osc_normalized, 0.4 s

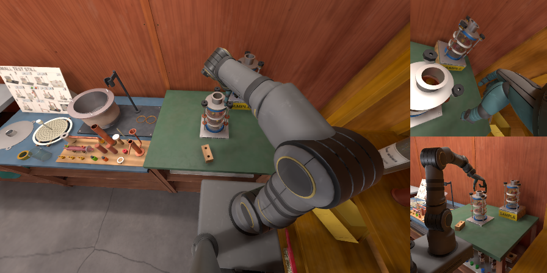R 445 73 276, 1 0 -100, 63 -78 1, 45, tips 13 0 104, 13 79 105, 6 36 62. Base. Camera 9 163 666, 54 3 -84, 6 -100 0

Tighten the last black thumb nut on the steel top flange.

[-0.254, -0.070, 0.059, -0.002, 0.008, 0.421, -0.11, 0.000, 0.000, 0.000, 0.000, 0.000, 0.000, 0.000, 0.000, 0.000, 0.000, 0.000, 0.000]
